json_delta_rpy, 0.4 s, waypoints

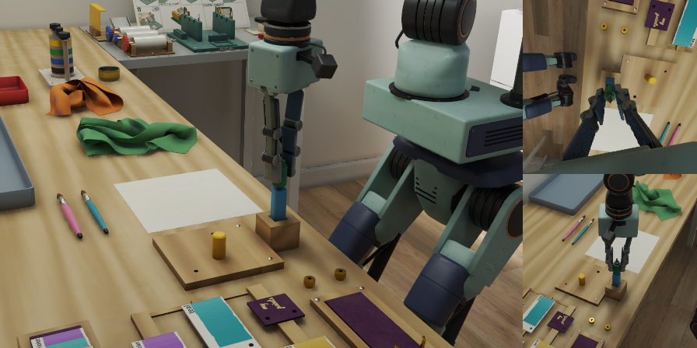R 448 143 131, 0 0 -100, 94 35 0, 20. Camera 963 935 520, -48 -78 -39, -86 51 4

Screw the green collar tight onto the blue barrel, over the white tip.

{"arm": {"position": {"x": 0.3, "y": 0.4, "z": -2.3}, "rotation": {"roll": 0.3, "pitch": 0.1, "yaw": -51.3}, "grip": 0.12}}
